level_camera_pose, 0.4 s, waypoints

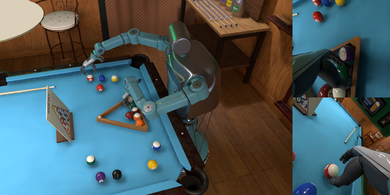R -436 1225 1586, 0 100 0, -96 0 -27, 63, tips 15 8 125, 21 86 126, 4 86 126. L -82 1273 1277, 45 86 -22, 79 -50 -36, 63, tips 15 -7 124, 21 -86 125, 4 -86 125. Base. Camera 2063, 1 68 73, 100 -1 0
R391806647500600500404500473063t500500500i500500500m500500500 L480818569545586478579450464063t500500500i500500500m500500500 B500500500

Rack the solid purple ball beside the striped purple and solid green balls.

L476807567544587479580451465064
